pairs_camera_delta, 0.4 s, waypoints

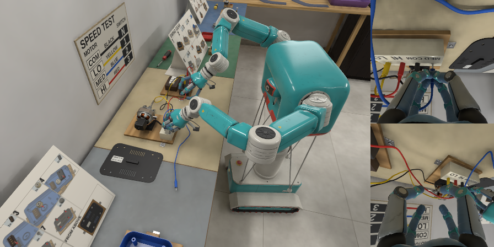R -3 -150 1103, -71 56 44, -35 27 -90, 46, tips 0 -30 123, 30 0 123, 0 29 123, -30 0 123. L -82 11 1027, -66 37 66, 31 93 -20, 4, tips 0 5 122, 5 0 122, 0 -12 121, -12 0 121. Base. Camera 823, -1 -70 -71

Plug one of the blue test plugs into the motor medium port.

R: position x=+0 y=+0 z=+0 grip=+1 thumb thumb_x=+0 thumb_y=+0 thumb_z=+0 index index_x=+0 index_y=+0 index_z=+0 middle middle_x=+0 middle_y=+0 middle_z=+0 ring ring_x=+0 ring_y=+0 ring_z=+0 | L: position x=+0 y=+3 z=+3 grip=-4 thumb thumb_x=+0 thumb_y=-14 thumb_z=-10 index index_x=-21 index_y=+0 index_z=-16 middle middle_x=+0 middle_y=+19 middle_z=-12 ring ring_x=+20 ring_y=+0 ring_z=-13 | base forward=+0 left=+0 turn_left=+0.0
